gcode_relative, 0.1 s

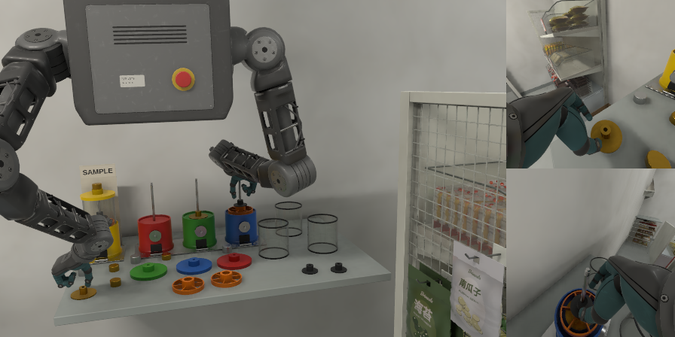R 514 -235 179, 39 13 -91, 34 -94 1, 26, tips 15 18 124, 15 75 125, 7 43 74, -10 40 66. L 151 264 47, 40 -7 -91, -17 -98 0, 23, tips 16 -20 124, 15 -73 125, 7 -44 74, -10 -40 66. Base. Camera -1067 -79 572, 97 -12 -19, -13 -99 -3

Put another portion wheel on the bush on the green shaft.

T1 G91 G1 X-23.4 Y0.9 Z-0.8 A0.0 B-0.1 C1.1 S31.6
